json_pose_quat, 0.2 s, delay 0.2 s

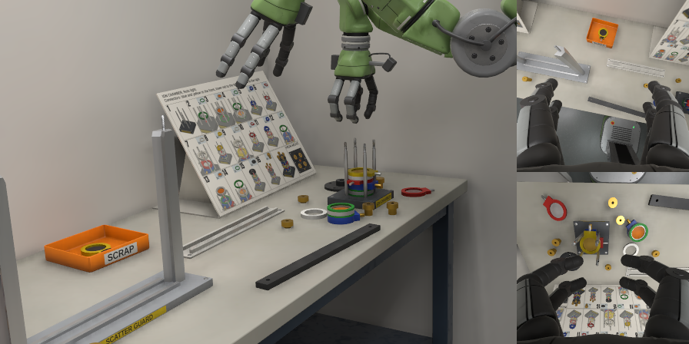R 502 -102 192, 6 0 -100, -4 100 0, 49, tips 18 -33 135, 18 32 134, -18 32 134, -18 -33 134. L 468 320 349, 47 8 -88, 17 -98 0, 126, tips 18 74 147, 18 -74 147, -18 -74 147, -18 74 147. Base. Camera -234 1352 478, 55 -80 -23, -83 -55 -5
{"right": {"position": [0.502, -0.102, 0.192], "rotation": [0.031, -0.019, 0.999, -0.001], "gripper": 0.049, "thumb": [0.018, -0.033, 0.135], "index": [0.018, 0.032, 0.134], "middle": [-0.018, 0.032, 0.134], "ring": [-0.018, -0.033, 0.134]}, "left": {"position": [0.468, 0.320, 0.349], "rotation": [0.021, -0.966, -0.084, -0.243], "gripper": 0.126, "thumb": [0.018, 0.074, 0.147], "index": [0.018, -0.074, 0.147], "middle": [-0.018, -0.074, 0.147], "ring": [-0.018, 0.074, 0.147]}, "base": [0.000, 0.000, 0.000]}

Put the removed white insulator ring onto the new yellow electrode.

{"right": {"position": [0.533, -0.033, 0.143], "rotation": [0.015, -0.019, 1.000, 0.001], "gripper": 0.052, "thumb": [0.018, -0.034, 0.134], "index": [0.018, 0.034, 0.134], "middle": [-0.018, 0.034, 0.133], "ring": [-0.018, -0.034, 0.133]}, "left": {"position": [0.469, 0.322, 0.348]}}
